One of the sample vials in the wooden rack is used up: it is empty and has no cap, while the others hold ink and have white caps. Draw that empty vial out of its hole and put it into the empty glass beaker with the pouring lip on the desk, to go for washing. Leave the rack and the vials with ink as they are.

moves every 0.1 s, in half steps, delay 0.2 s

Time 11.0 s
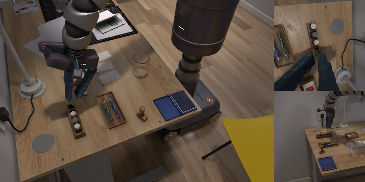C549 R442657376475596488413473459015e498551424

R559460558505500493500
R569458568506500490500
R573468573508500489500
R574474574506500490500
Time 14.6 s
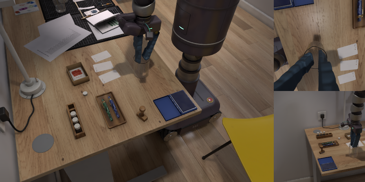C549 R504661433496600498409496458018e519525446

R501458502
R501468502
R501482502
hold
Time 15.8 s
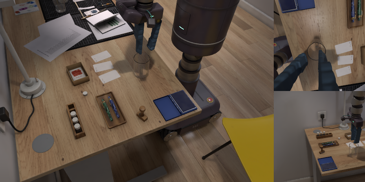C549 R505646434497600498409496458056e524513452

R499440503500500500540e516460523
R497456499500500500526e512472514
R500472500e505484506
R500486500e501494502
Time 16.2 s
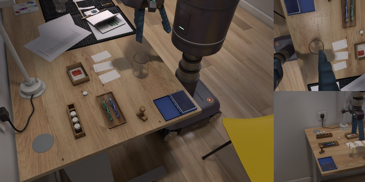C549 R505634434496600498409495458116e528503458

hold
hold
hold
hold
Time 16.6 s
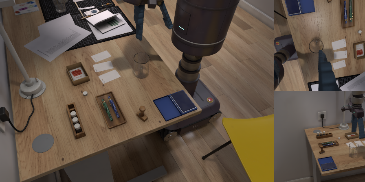C549 R505632433497600498409496458116e528503458

hold
hold
hold
hold
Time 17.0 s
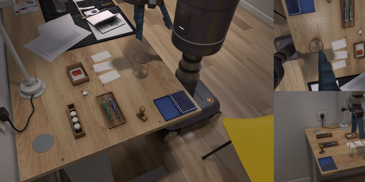C549 R505632433497600498409496458116e528503458

hold
hold
hold
hold
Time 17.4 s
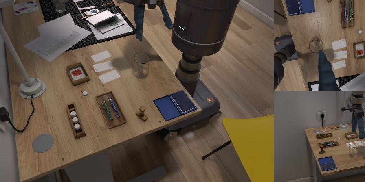C549 R505632433497600498409496458116e528503458

done
